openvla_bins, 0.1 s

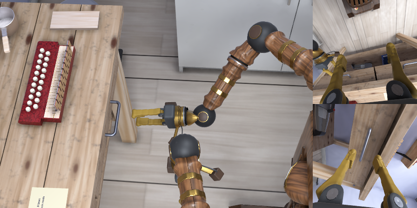R -56 44 1666, -98 3 20, -19 -44 -88, 45. L 80 204 1393, 7 47 88, -10 88 -47, 100. Camera 1537, -7 -47 -88

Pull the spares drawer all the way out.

128 128 128 126 129 128 114 128 128 128 128 128 128 255
